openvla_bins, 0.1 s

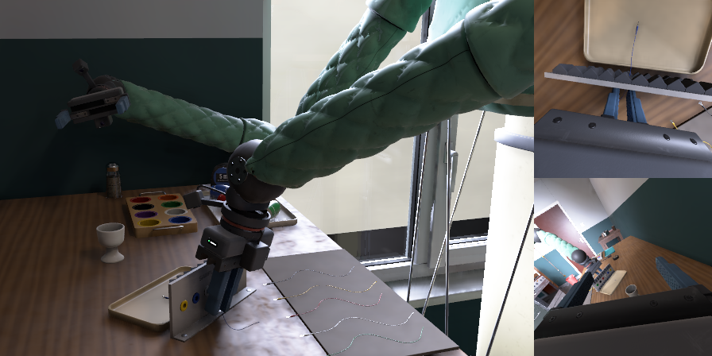R -347 -123 1178, 10 33 -94, -97 24 -1, 110. L -71 184 877, -29 93 25, 58 -4 81, 14. Camera 431, 1 -97 -26

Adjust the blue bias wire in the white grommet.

128 128 128 128 128 128 255 130 120 126 128 128 127 70
